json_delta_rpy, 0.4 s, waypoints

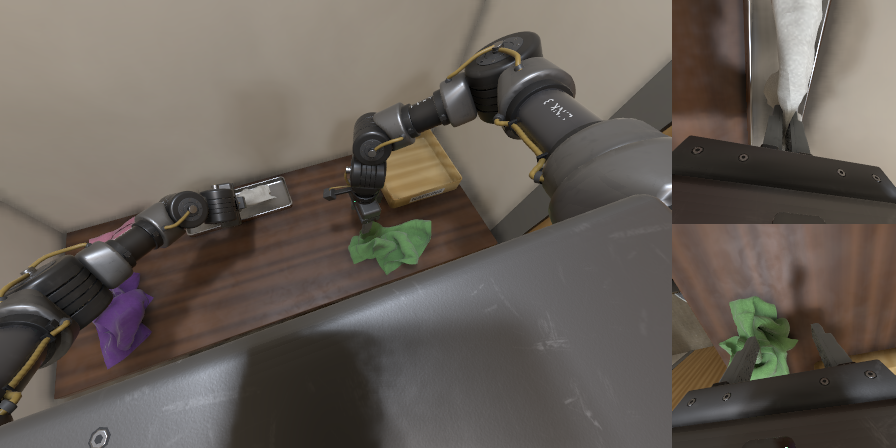R 456 -217 101, 0 1 -100, 100 -1 0, 70. L 631 110 81, 55 0 -83, 83 -11 55, 6. Base. Camera 110 -22 820, 43 -16 -89, -34 -94 0

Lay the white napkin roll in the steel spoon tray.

{"right": {"position": {"x": -0.6, "y": -1.0, "z": 0.6}, "rotation": {"roll": -0.3, "pitch": 0.5, "yaw": 0.0}}, "left": {"position": {"x": 8.2, "y": -0.8, "z": -8.0}, "rotation": {"roll": -0.1, "pitch": -2.8, "yaw": 0.0}}}
